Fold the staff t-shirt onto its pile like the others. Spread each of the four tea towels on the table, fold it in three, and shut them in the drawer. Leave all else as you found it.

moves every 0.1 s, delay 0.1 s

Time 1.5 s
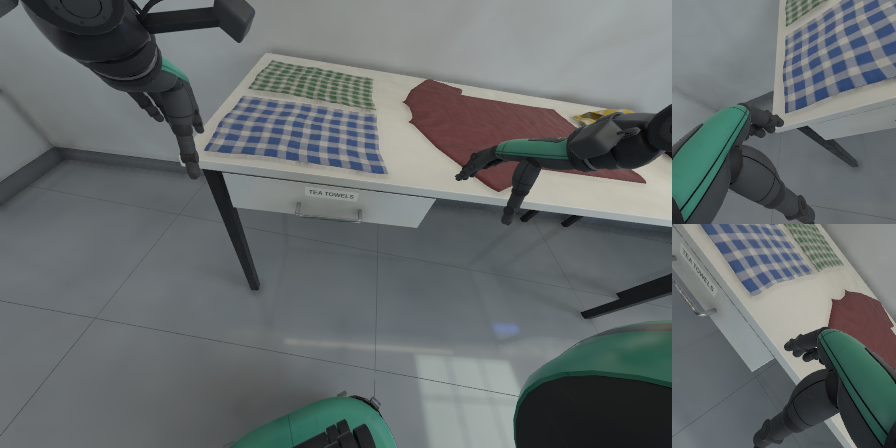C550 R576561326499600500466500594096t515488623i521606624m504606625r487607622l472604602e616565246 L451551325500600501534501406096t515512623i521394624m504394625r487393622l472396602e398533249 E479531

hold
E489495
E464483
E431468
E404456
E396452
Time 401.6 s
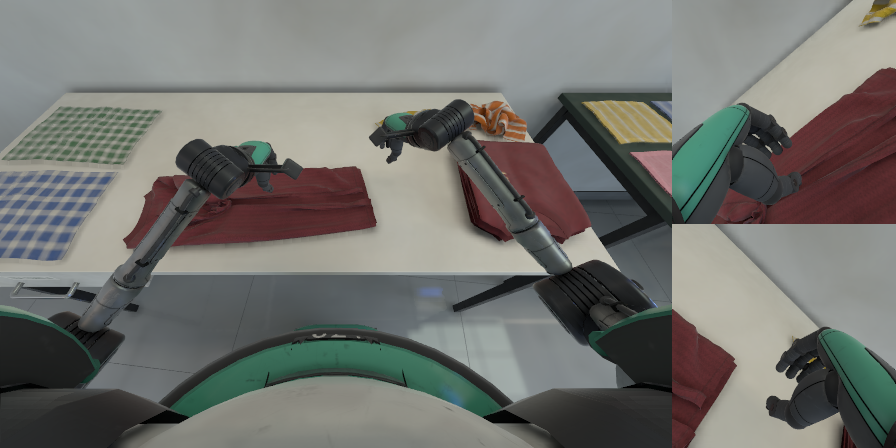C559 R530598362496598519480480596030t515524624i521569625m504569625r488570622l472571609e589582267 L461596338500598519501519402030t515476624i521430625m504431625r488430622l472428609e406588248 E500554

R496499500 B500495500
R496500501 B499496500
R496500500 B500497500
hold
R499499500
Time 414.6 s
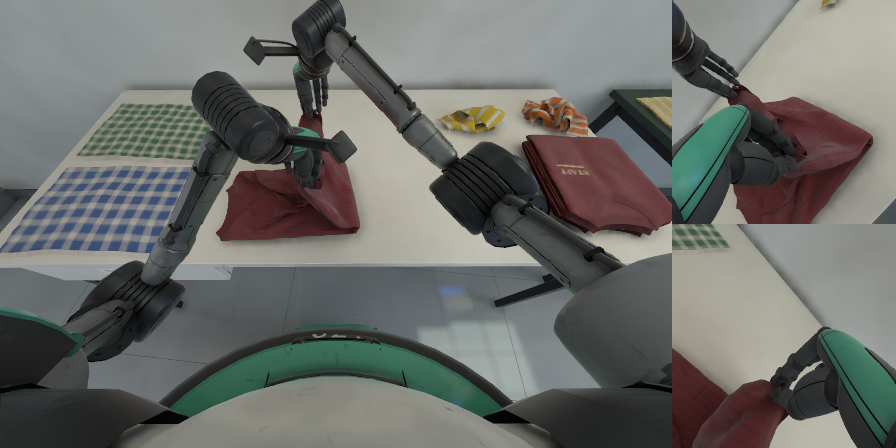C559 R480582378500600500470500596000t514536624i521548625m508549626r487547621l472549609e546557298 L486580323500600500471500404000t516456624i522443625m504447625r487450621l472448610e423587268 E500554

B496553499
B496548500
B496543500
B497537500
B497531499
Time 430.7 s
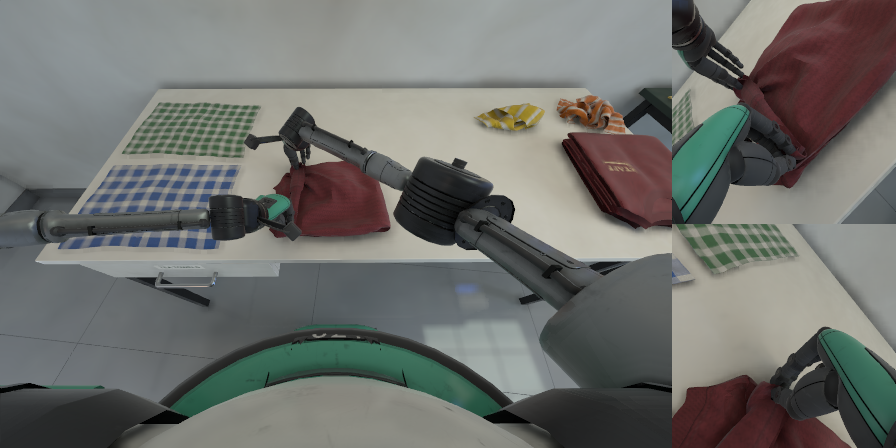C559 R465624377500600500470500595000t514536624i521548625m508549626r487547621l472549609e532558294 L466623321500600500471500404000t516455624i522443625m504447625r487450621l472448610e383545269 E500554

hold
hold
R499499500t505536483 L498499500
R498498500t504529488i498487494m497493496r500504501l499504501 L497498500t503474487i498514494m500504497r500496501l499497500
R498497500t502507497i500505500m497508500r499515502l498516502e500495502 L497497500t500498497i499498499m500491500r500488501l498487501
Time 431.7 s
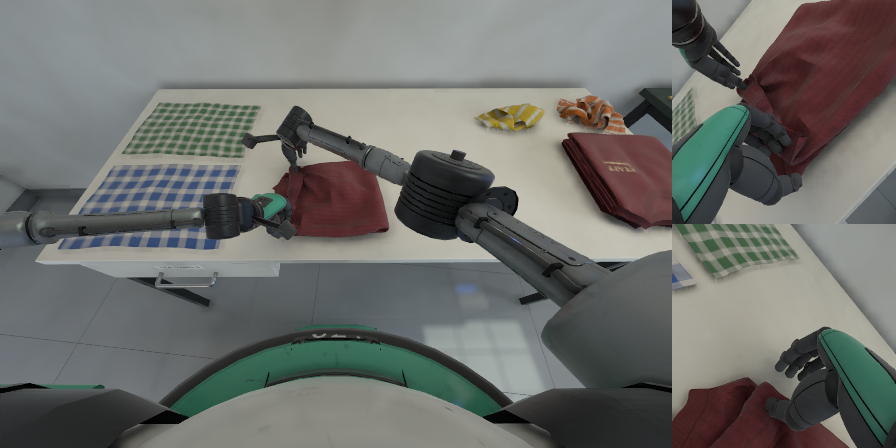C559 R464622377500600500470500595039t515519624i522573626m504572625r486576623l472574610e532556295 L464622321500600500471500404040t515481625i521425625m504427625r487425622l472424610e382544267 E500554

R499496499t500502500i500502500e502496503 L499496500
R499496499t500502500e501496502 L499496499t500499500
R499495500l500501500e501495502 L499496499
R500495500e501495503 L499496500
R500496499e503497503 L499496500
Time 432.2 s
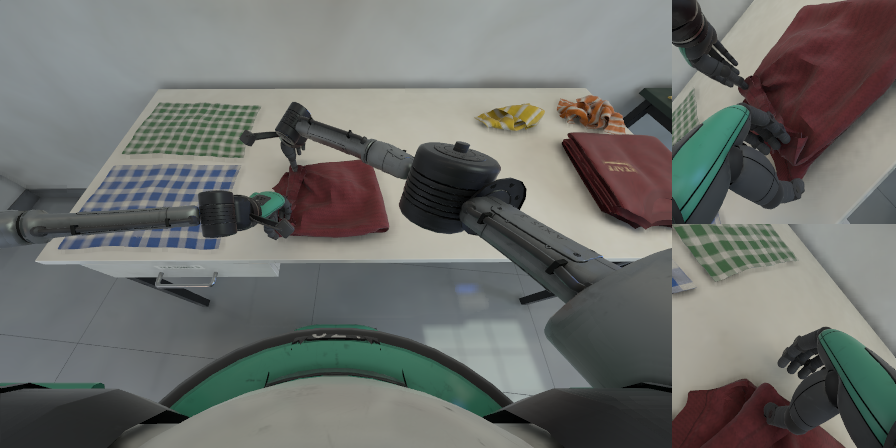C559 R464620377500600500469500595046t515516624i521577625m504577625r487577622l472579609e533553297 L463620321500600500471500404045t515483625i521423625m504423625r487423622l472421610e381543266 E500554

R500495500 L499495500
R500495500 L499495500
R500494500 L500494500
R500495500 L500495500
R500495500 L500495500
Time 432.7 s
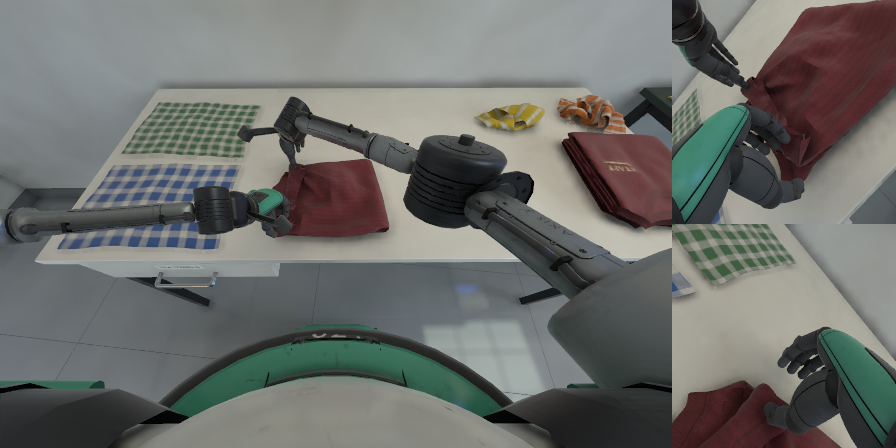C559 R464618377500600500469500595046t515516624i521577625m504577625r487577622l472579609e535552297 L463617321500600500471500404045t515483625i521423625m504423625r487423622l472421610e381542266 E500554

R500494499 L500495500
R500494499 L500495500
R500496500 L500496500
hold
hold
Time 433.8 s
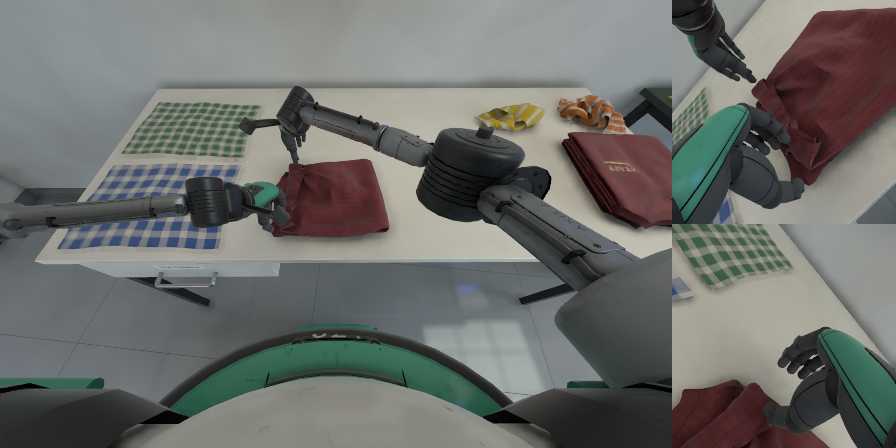C559 R468611377500600501464499593046t515516624i521577625m504577625r487577622l472579609e544550300 L461611324500600502479502402045t515483625i521423625m504423625r487423622l472421610e380539265 E500554

R533478504500488500500 L489478517503486499500
R537481505500488501500 L490481518503487500500e502493506
R538482506501488502500 L492483518502489501500
R539484507502488502500 L493485517502491501500
R541486507502489502500 L494486517502491500500
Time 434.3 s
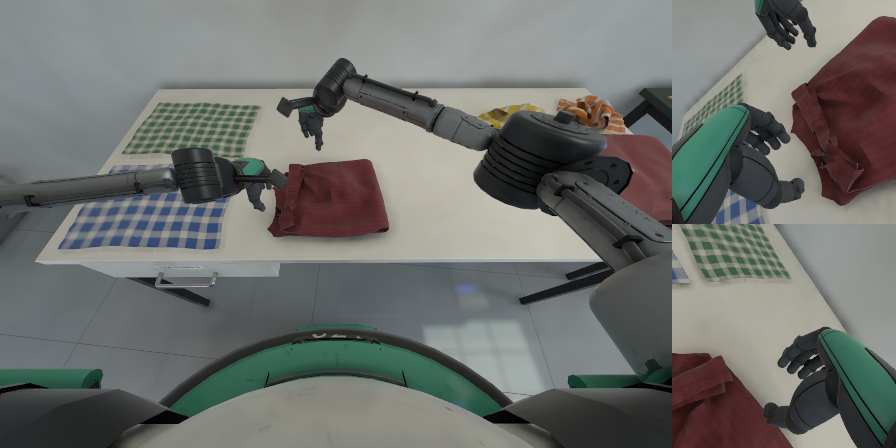C559 R485601380498600503446497584046t515516624i521577625m504577625r487577622l472579609e564547301 L455601333500600506501506400045t515483625i521423625m504423625r487423622l472421610e380537267 E500554

R542488508502489502500 L494487516502490500500
R543490508502489502500 L495490515501490500500
R541493508502490502500 L496493514501491500500
R536496507502491502500e520499494 L498496512501493500500
R526498506501493501500 L499497509501495501500
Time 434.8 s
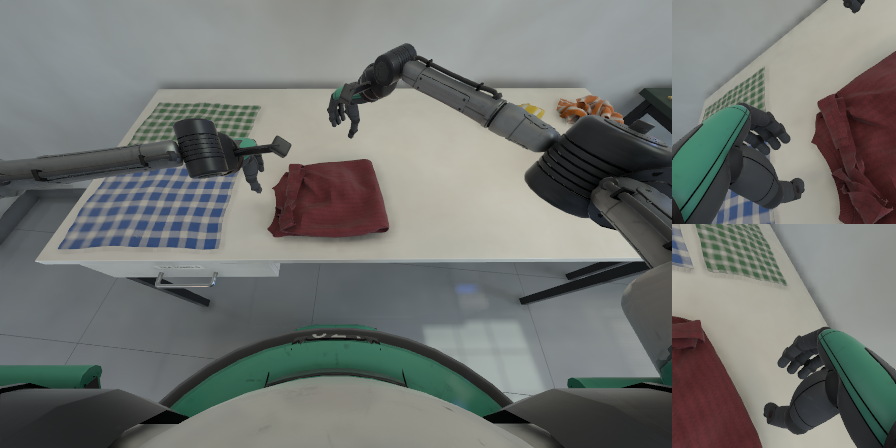C559 R506596384494600506432491573046t515516624i521577625m504577625r487577622l472579609e578547297 L452596341499600509517509402045t515483625i521423625m504423625r487423622l472421610e383536271 E500554

R517499504501496500500 L500499505501497501500
R508499502500498500500
hold
hold
hold
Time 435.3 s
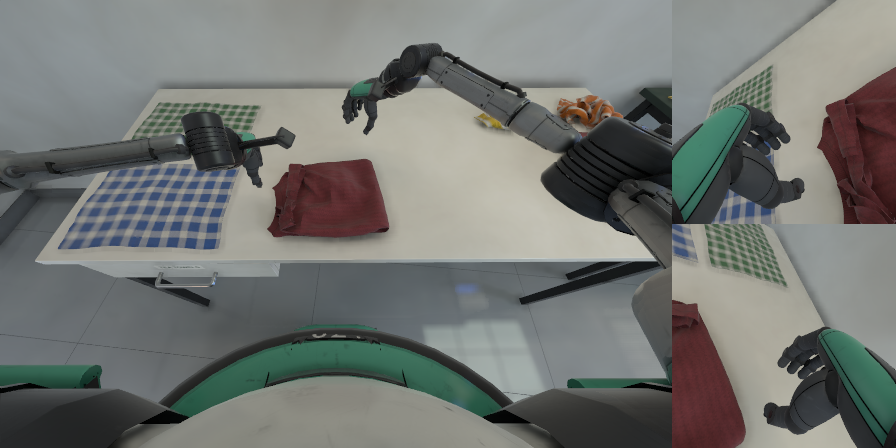C559 R512595386493600507428490568046t515516624i521577625m504577625r487577622l472579609e580547297 L452596343498600510521510403045t515483625i521423625m504423625r487423622l472421610e384537272 E500554

L500499500
B499496503
B498490509
B497482517
B495475524
B494467530
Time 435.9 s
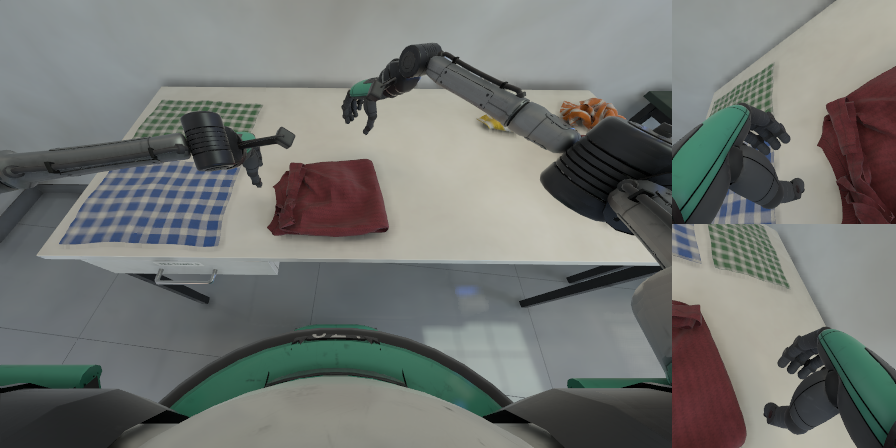C559 R512595386493600507428490569046t515516624i521577625m504577625r487577622l472579609e581547297 L453596343498600510521510403045t515483625i521423625m504423625r487423622l472421610e386537271 E500554

B493461536
B493455542
B492451547
L501500500 B491446550
B491443553
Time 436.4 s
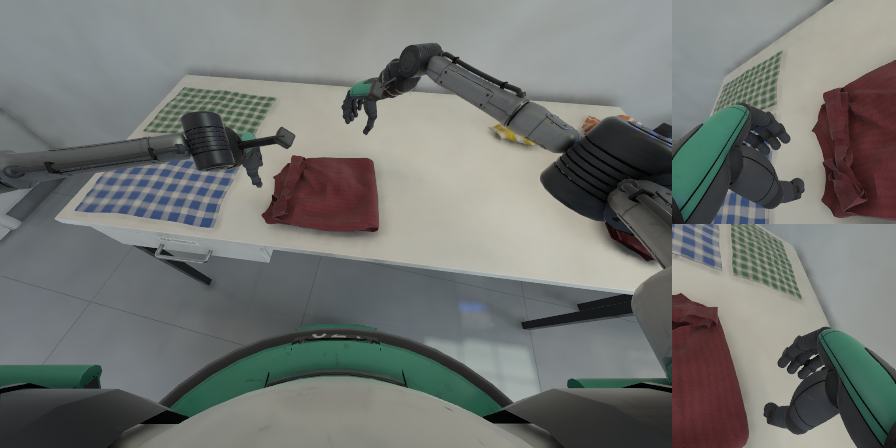C559 R512595386493600507428490569046t515516624i521577625m504577625r487577622l472579609e581547298 L452596343498600510521510403045t515483625i521423625m504423625r487423622l472421610e386537270 E500554

B491441556
B491439558
B490439558
B490439557
B491441555
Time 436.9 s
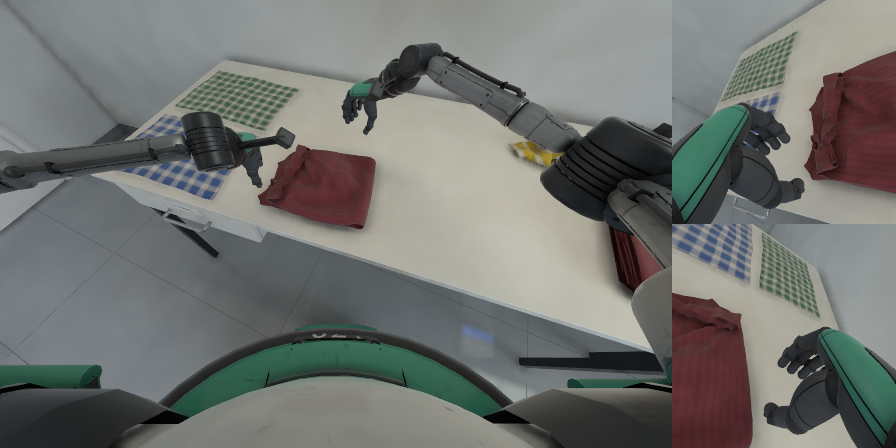C559 R512595386493600507428490569046t515516624i521577625m504577625r487577622l472579609e581547298 L452596343498600510521510403045t515483625i521423625m504423625r487423622l472421610e386537270 E500554

B491443553
B491447550
B492452546
B493457541
B493462535
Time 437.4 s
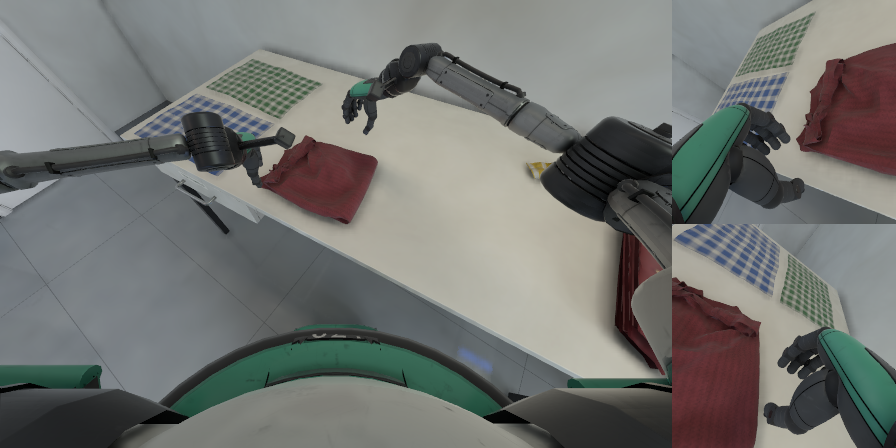C559 R512595386493600507428490569046t515516624i521577625m504577625r487577622l472579609e580547298 L452595343498599510520510403045t515483625i521423625m504423625r487423622l472421610e385537271 E500554

B494468529
B496476523
B497484516
B498491508
hold
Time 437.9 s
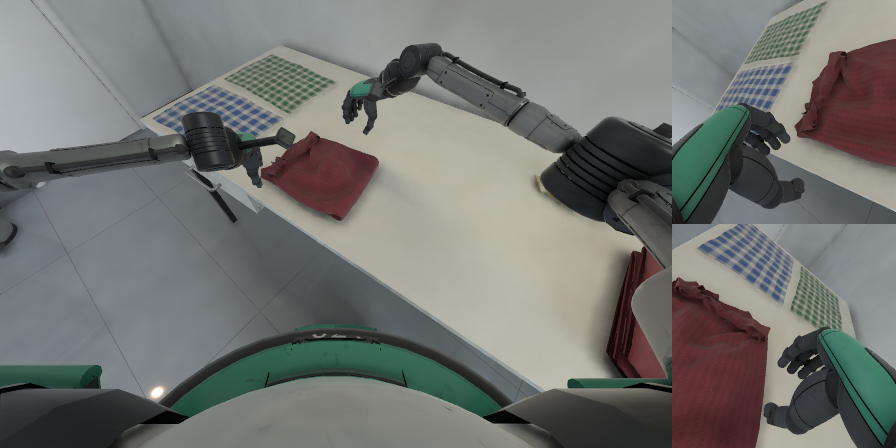C559 R512595386493600507428490569046t515516624i521577625m504577625r487577622l472579609e579547297 L452595343498600510520510403045t515483625i521423625m504423625r487423622l472421610e383537272 E500554

hold
hold
hold
hold
R502500499t500497500i500503500m500503500r500504500l500503500 L504499499t500503500i500498500m500498500r500497500l500497499
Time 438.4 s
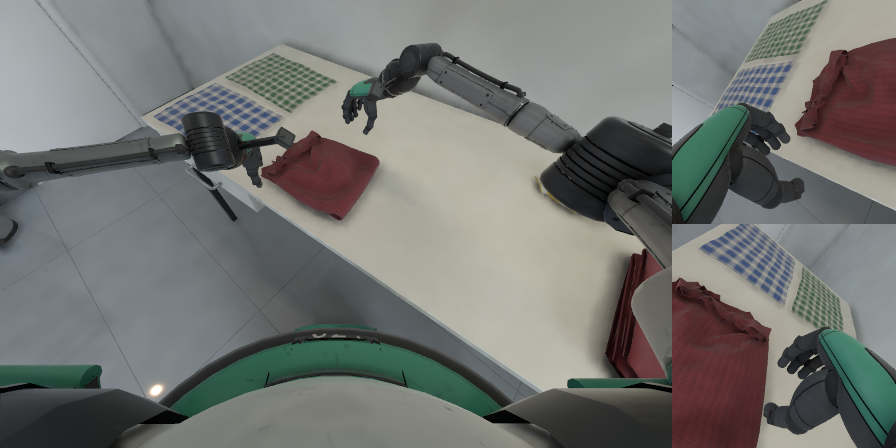C559 R512595386493600507428490569046t515516624i521577625m504577625r487577622l472579609e580547297 L452596343498600510521510403045t515483625i521423625m504423625r487423622l472421610e384537272 E500554

R503501498500499500500 L509500498500499500500t500504500i500497500m500497500r500496500l500496499
R505502497i500503500m500503500l500503500 L517501497500498500500t500503500l500497500
R507504495500498500500 L525502496500497500500
R509506494500497500500 L532503495500496500500
R511508494500497500500 L535504495500495500500
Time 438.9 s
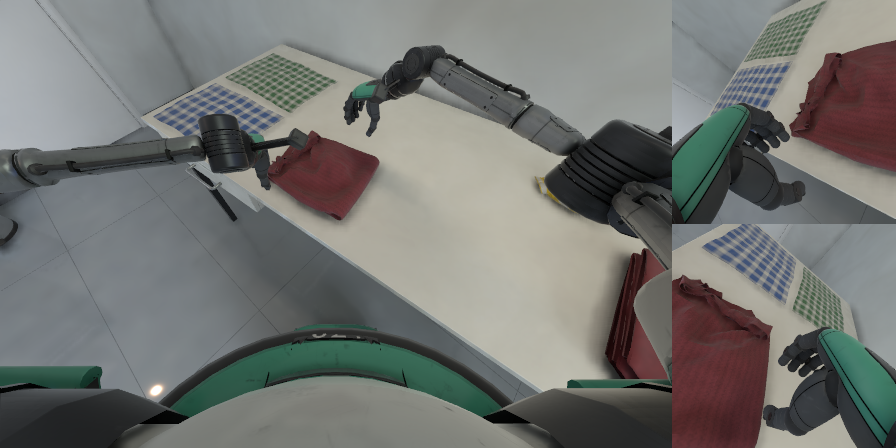C559 R514596385493600507427490567051t515514624i521580625m504580625r487581622l472583609e582548296 L459596342498600509523510403051t515486625i521420625m504420625r487419622l472417609e388538277 E500554

R510508494500497500500 L536505495500495500500e530508526
R509509495500497500500 L535507496500496500500e532507525
R509511495500497500500 L534509497500496500500
R509512495500497500500 L532510498500495500500
R509511496500497500500 L531509499501495500500
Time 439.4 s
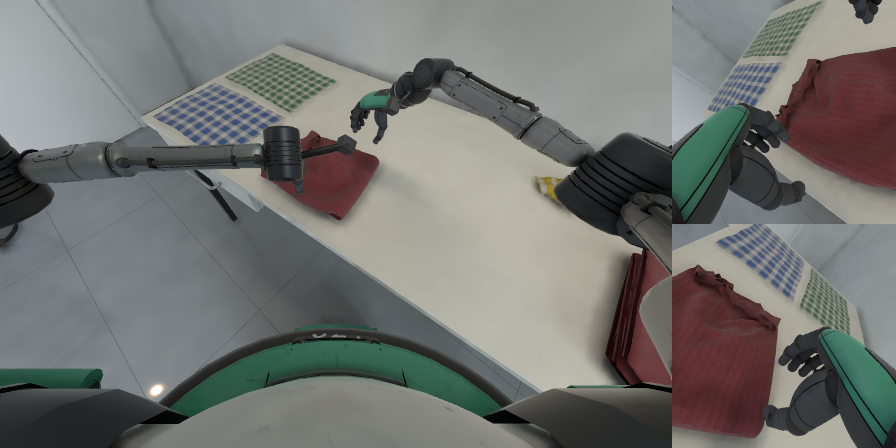C559 R519601382493600507423490563052t515514624i521580625m504580625r487581622l472583609e585550293 L476599339497600509531510405051t515486625i521420625m504420625r487419622l472417609e403543290 E500554

R509513496500496500500 L531510500501495500500
R508514497500495501500 L530513501501495500500
R507515497500495501500 L529515502501494501500e536510511
R506517497500494501500 L528519503501493501500e537510508
R506518497500494501500 L527521504501493500500e536512505
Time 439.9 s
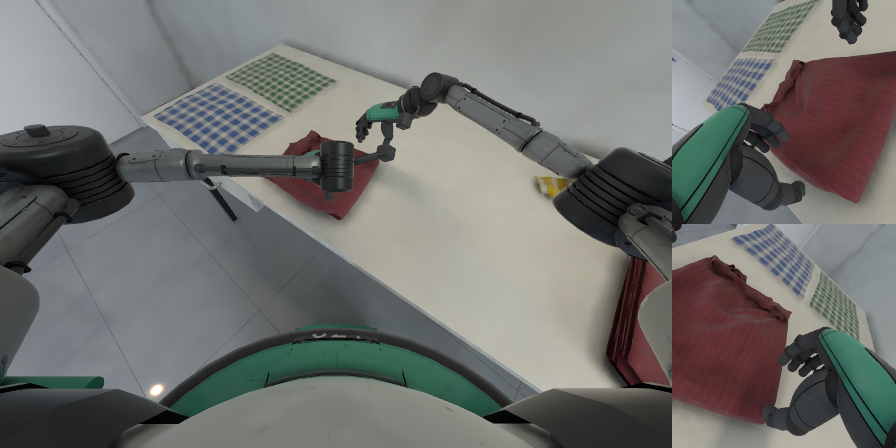C559 R524609380491599506418489557052t515514624i521580625m504580625r487581622l472583609e586554291 L493606340495599510541511409051t515486625i521420625m504420625r487419622l472417609e424550298 E500554

R505518498500494501500 L524522503501494500500
R505517499501495500500 L520520503501495500500
R503512499501497500500 L514514503501496500500
R502507499500498500500 L508509502
L504504501
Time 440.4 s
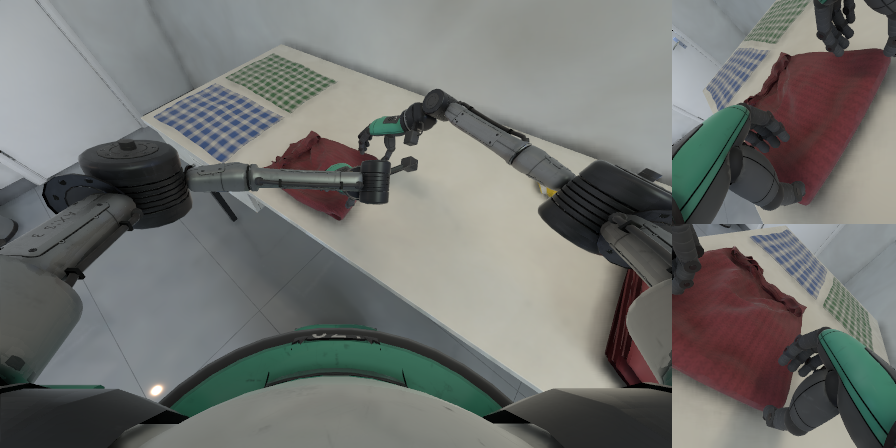C559 R526617379490599506414488550052t515514624i521580625m504580625r487581622l472583609e584558291 L503616342494599510549512414051t515486625i521420625m504420625r487419622l472417609e437556298 E500554

R500501500 L501501500500500500500
hold
hold
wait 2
R499499499
L499499500
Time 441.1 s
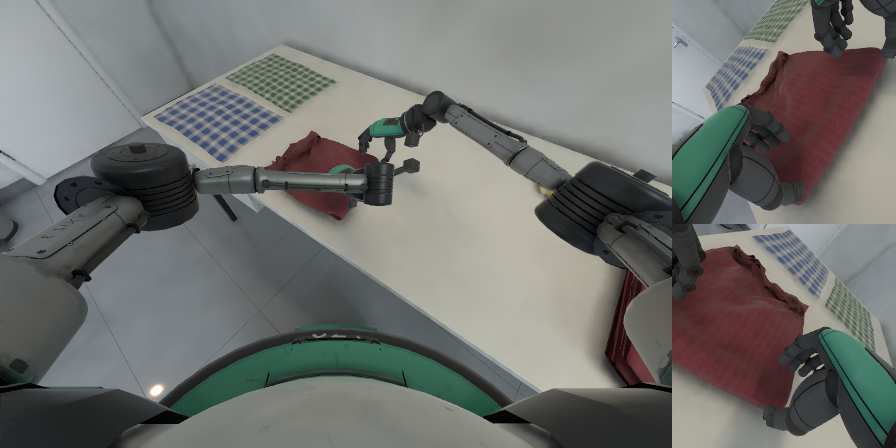C559 R526618379490599506414488549052t515514624i521580625m504580625r487581622l472583609e583558291 L504617342494599511549512414051t515486625i521420625m504420625r487419622l472417609e437556298 E500554

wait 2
L500500500
hold
R500500500 L500501500
R500502500 L500502500
R499505500 L501505499
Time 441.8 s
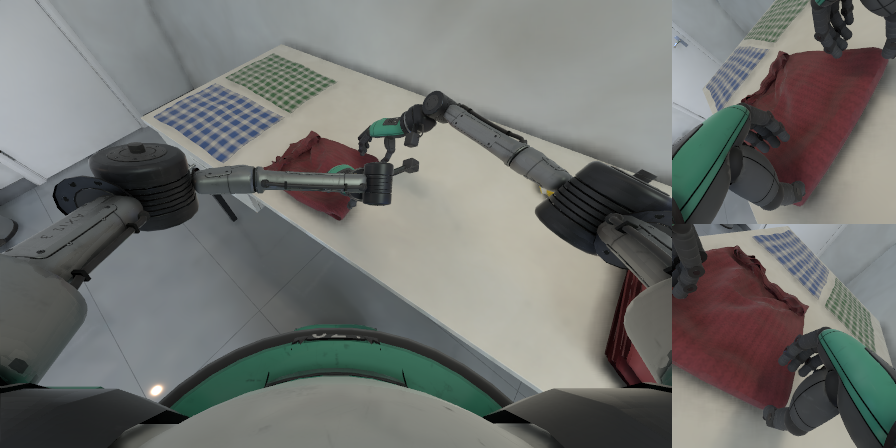C559 R526618379490599506414488549052t515514624i521580625m504580625r487581622l472583609e583558291 L504617342494599511549512414051t515486625i521420625m504420625r487419622l472417609e437556298 E500554

R499509500 L501508499
R499512500 L501512499
R499514501 L501513500
R499514501 L502514500
R499514501 L502514500
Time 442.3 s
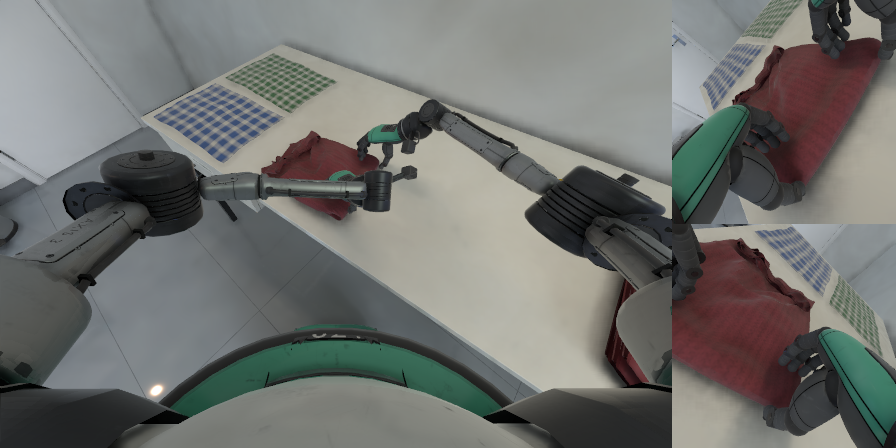C559 R525623380490599505414488549052t515514624i521580625m504580625r487581622l472583609e581560291 L504622342494599510549512414051t515486625i521420625m504420625r487419622l472417609e438558297 E500554

R499514500 L502514499e504503499
R499513500 L501512500
R499511500 L501510500
R499507501 L501507500
R500504500 L500504500
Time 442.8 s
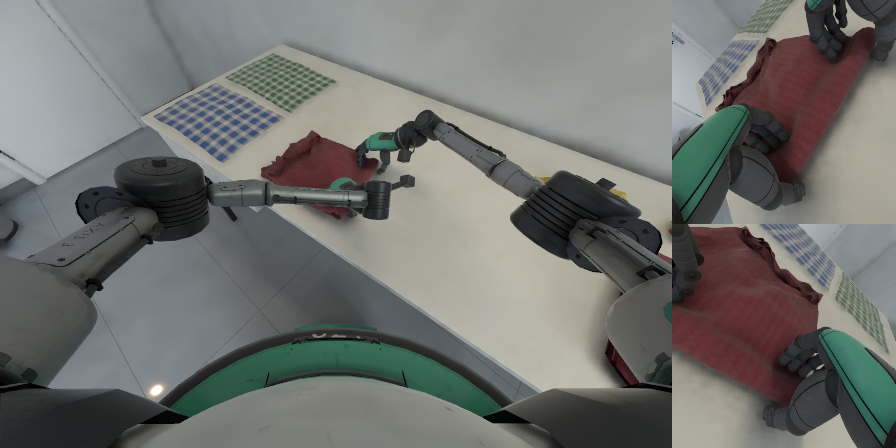C559 R525630380490599506414488549052t515514624i521580625m504581625r487581622l472583609e577563291 L505628342494599511549512414051t515486625i521420625m504420625r487419622l472417609e440560296 E500554

hold
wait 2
Rt500506500i500495500m500495500r500495500l500496500 Lt500494500i500505500m500505500r500505500l500504500
hold
Ri500495500m500495500r500495500l500496500 Li500505500m500505500r500505500l500504500
Rt500504500i500495500m500495500r500494500l500496500 Lt500495500i500505500m500505500r500506500l500504500
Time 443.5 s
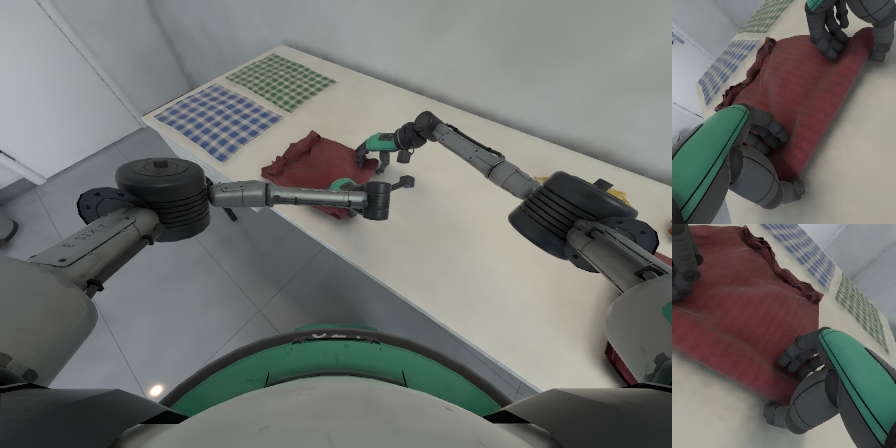C559 R525630380489599506414488549044t515518624i521577625m504578625r487577622l472579609e577563291 L505629343494599511549513414044t515482625i521422625m504423625r487423622l472421609e441560296 E500554

Rt500503500i500495500m500495500r500494500l500496500 L501502499t500496500i500505500m500505500r500506500l500504500
Rt500503500i500495500m500495500r500494500l500496500 Lt500496500i500506500m500505500r500506500l500504500
Rt500503500i500495500m500495500r500494500l500496500 Lt500495500i500506500m500505500r500506500l500504500
Rt500503500i500495500m500495500r500494500l500496500 Lt500495500i500506500m500505500r500506499l500504500
Rt500504500i500495500m500495500r500494500l500495500 Lt500495500i500507500m500505500r500506499l500505500
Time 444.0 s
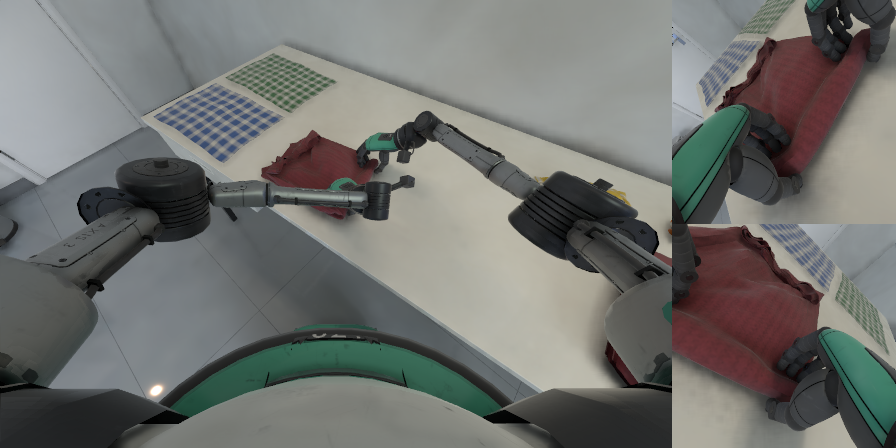C559 R525630380489599506414488549035t515522624i521572625m504572625r487569622l472574609e577563291 L505628343493599511549513414035t515477625i521426626m504427625r487431622l472426609e441560296 E500554

Rt500504500i500494500m500495500r500494500l500495500 Lt500495500i500507500m500505500r500506500l500505500
Rt500504500i500494500m500495500r500494500l500495500 Lt500495500i500508500m500506500r500505500l500506500
Rt500504500i500494500m500495500r500494499l500494500 L501503498t500495500i500509499m500506500r500505500l500506500
Rt500504500i500493499m500495500r500494499l500494500 Lt500495500i500504499m500506500r500506500l501506500
Rt500505500i500493499m500495500r500494500l501494500 Lt499494500m500506500r500505500l501506500
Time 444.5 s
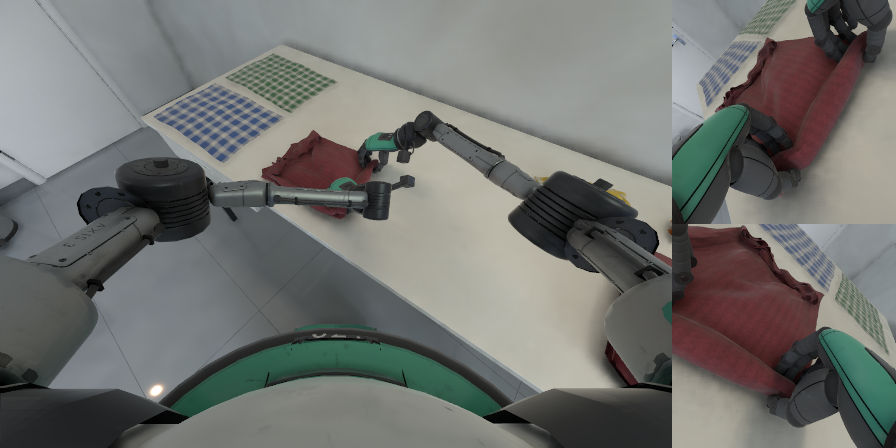C559 R525630380489599506414488549024t515527624i521566626m504566625r487560622l472566609e577563291 L505628343493599512550513414023t516470625i521431627m504433626r487439622l472435610e441560296 E500554

Rt500505500i500493499m500495500r500495500l501494500 Lt499494499m500506499r500506500l500506500
Rt499505500i500494500m500495500r500495500l500494500 Lt499493499m500502499r500506499l500506500
Rt499506500i500494500m500495500r500494499l500494500 Lt500493499r500506499l500506500
Rt500507500i500493500m500495500r500494500l500494500 Lr500506499l500506500
Rt500508499i500491499m500494500r500494500l500494500 Lt500494499r501506500l500506500
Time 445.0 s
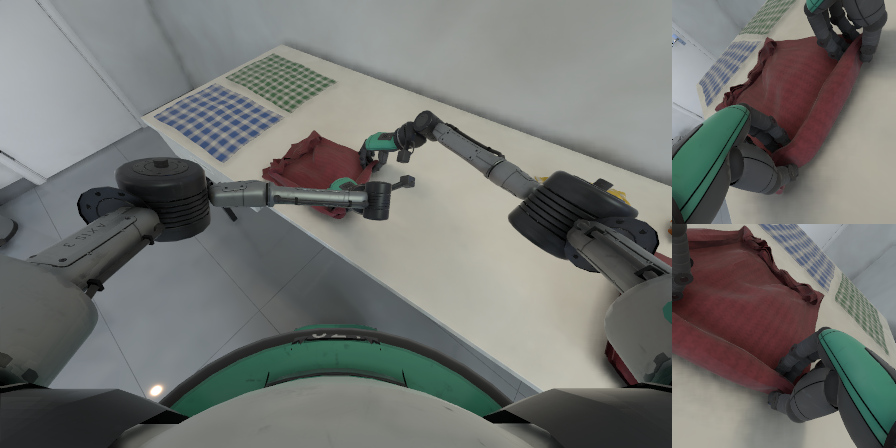C559 R524629380489599506414488549015t515530625i521560626m504560626r487552622l472556610e577563292 L505628343493599512549513414015t515464625i521432626m503436625r487446622l472444610e441560296 E500554

Rt500506499i500496499m500494500l500494500 Lt500493499m501500500r501506500l500505499
Rt500504498m500493499
Rt500506499i499496499m500498499r501499499l501499499 Lt500491497i500507499m500502500r500493498l500492500
Rt502519494i499488496m500495497 Lt502478491i499515496m500506498l500489500
Rt503531488i498481493m500492496l500501500 Lt504467483i499521493m500510496
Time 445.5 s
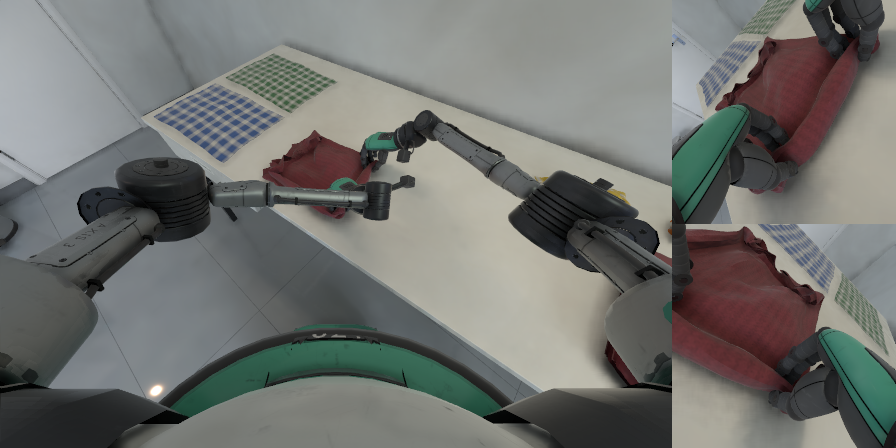C559 R524629380489599506414488549010t515532625i521557627m504556626r487548622l473549609e577563292 L505628343494599511549513414011t516460625i521432626m504436625r487446622l472446609e441560296 E500554

Rt505539481i498476489m500489494 Lt504467482i499520493m501510496
Lt504470483r501504499
Ri499478490r501493497
Lm500509497
Ri498477490 Lr501504499
Rl500499500
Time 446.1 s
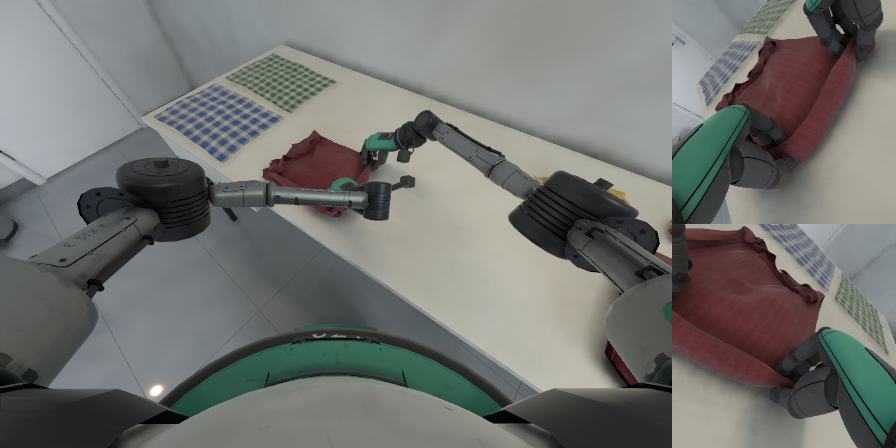C559 R524629380489599506414488549005t515536625i523555626m503555625r487549622l472550609e577563292 L505628343494599511549513414004t516456623i520436625m504438624r488442621l472440609e441560296 E500554

hold
Lr500503499
hold
Lr500502499
hold
hold
Lr500504499
hold
hold
Lr501501499
hold
hold
Lr500504499
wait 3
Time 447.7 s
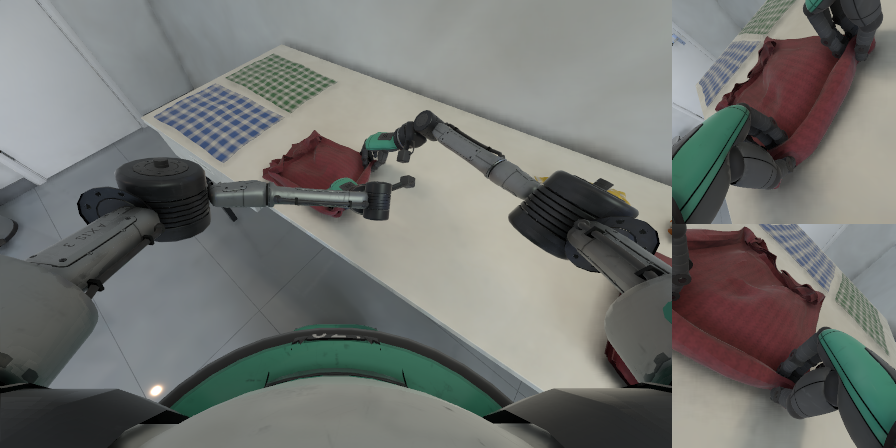C559 R524629380489599506414488549005t514536625i520555626m503555625r487548622l472549609e577563292 L505628343494599512549513414004t516456623i520436625m504438624r487443621l472440609e441560297 E500554

Lr500503499
hold
hold
Lr501502499
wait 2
Lr500504499
L500503499
R502501501500500500500 L500500499
R502497501501500501500 L499496499500500500500r500502499
R503489501501501502500 L499489499502500501500
R503481501502501503500 L499482498503500502500
R502474501503500504500t505537482e516493497 L500475497504500503500r501503499
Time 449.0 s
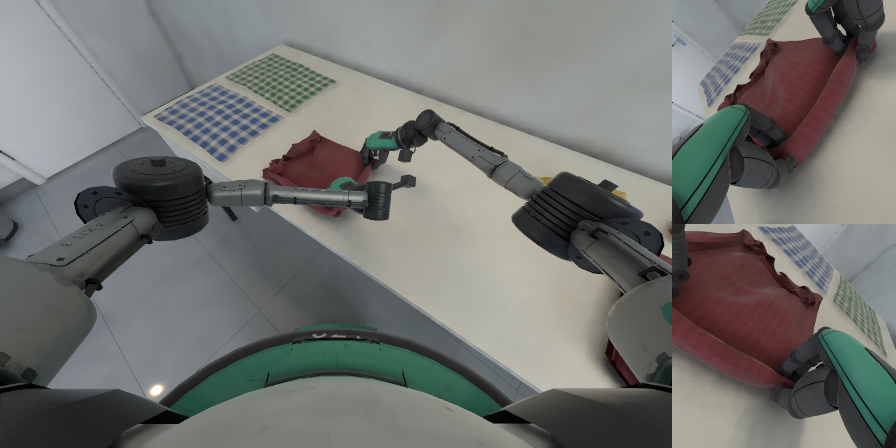C559 R525626380488599507414486549004t515536625i520555626m503555625r487548622l472549609e580562290 L505625342493599513549515414003t516456623i520436625m504438624r487442621l472440609e440559297 E500554

R501472500503500505500e516492496 L499473498505500503500
R501471500503501506500 L498472499506501503500
R500470501504501507500m502489495r502495497 L497472500507502504500e498485506
R498472502504501507500 L496472501507502504500
R496472503504501507500 L495471503507502504500
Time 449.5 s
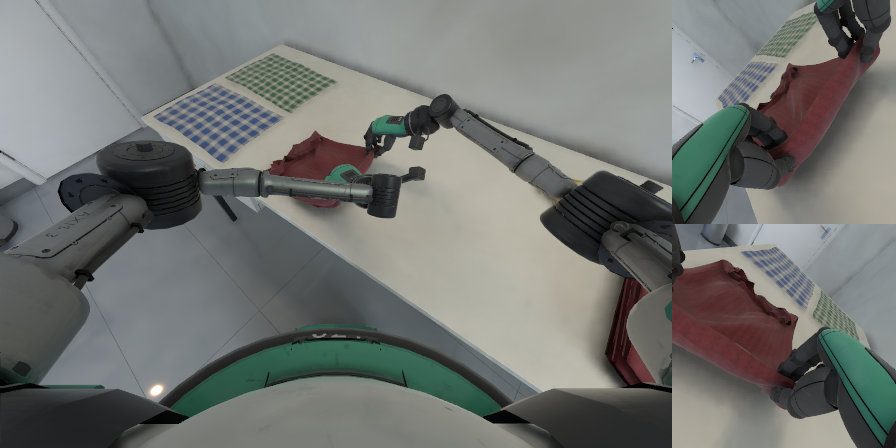C559 R525612381478597513416474549004t515536625i520556627m503555625r488547622l472549609e588560288 L504611342487596524546527415003t516455623i520436625m504438625r488442621l472440609e439553299 E500554

R496471503504502507500r501496498 L493471504507502504500
R496471503504502507500t505537482r500497498 L493472504507503504500
R496472503504502507500 L493472504506503504500e493483504
R496473502504501507500 L493472504506503503500e493482504
R496473502504501506500 L493472503506502503500
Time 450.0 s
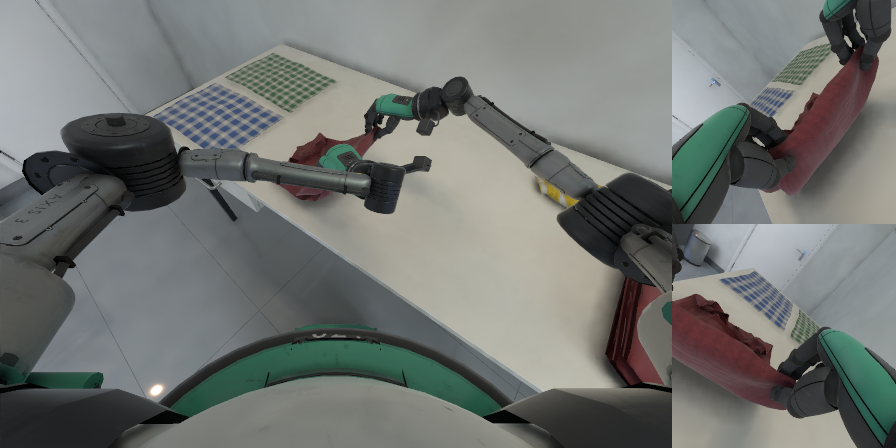C559 R522597383467592521422461549004t515537625i520556627m504556626r487547621l472549609e591559286 L501597344483592535540539417003t516455623i520435625m504438625r488442622l472440609e435545301 E500554

R496472502504502506500 L493473503506502503500
R496471502503502506500e506494499 L493472504506502503500
R497472502503502505500 L493472504506503502500
R497472503504501505500 L493472504506503502500
R497473502504501505500 L493472504506503502500
